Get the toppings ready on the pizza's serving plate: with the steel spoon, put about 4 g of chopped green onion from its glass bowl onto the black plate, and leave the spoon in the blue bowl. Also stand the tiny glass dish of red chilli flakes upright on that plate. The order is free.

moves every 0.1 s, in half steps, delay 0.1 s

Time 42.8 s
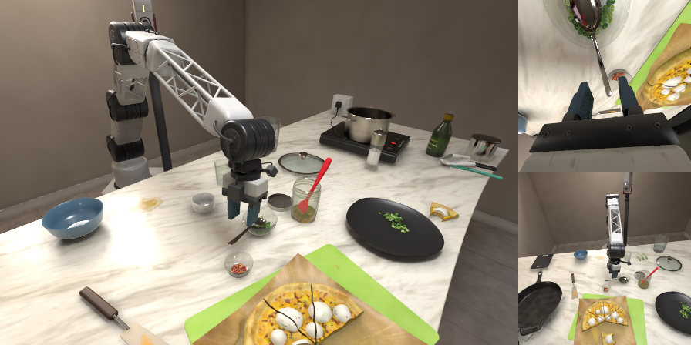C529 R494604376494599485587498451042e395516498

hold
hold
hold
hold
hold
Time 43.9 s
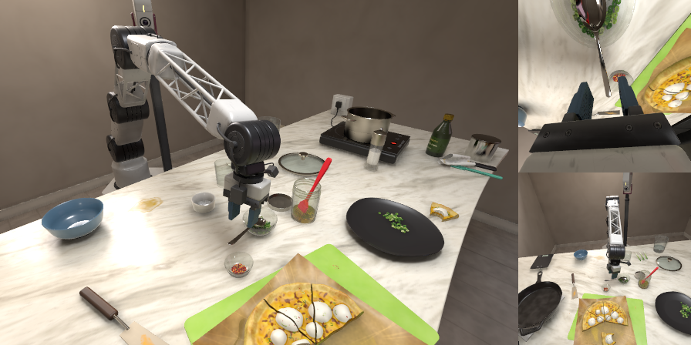C529 R494604376491599489588503453042e397519495

hold
R503516506500502502490
R506534513498502502482
R505548513
R502544510
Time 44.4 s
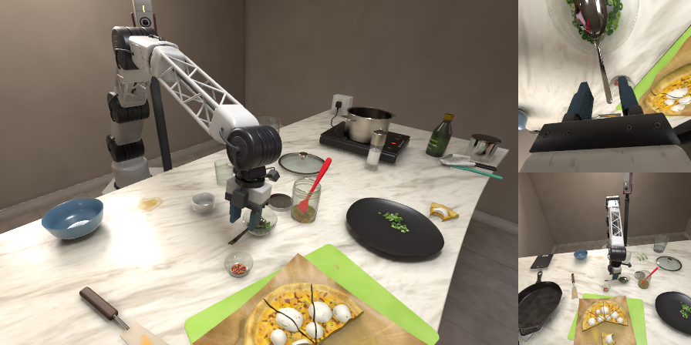C529 R494609378490599489588503452040e398520495

R498540502
R497530496
R497516496
hold
hold
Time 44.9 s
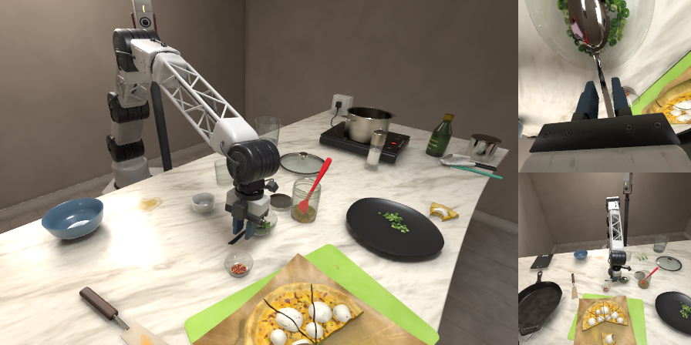C529 R494617378490599488588503452024e399521495

hold
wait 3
R500500500500500500476
hold
hold
hold
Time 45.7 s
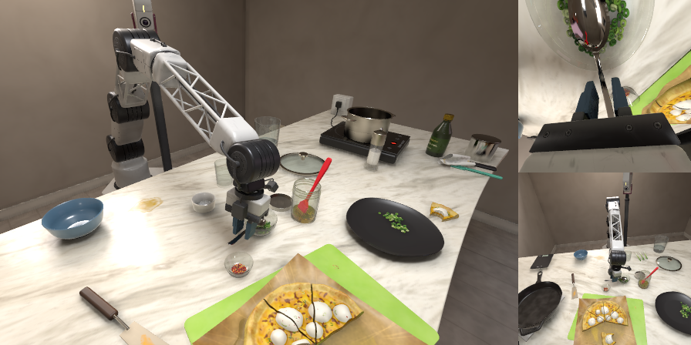C529 R494616378490599488588503452024e399521495

hold
hold
hold
hold
hold
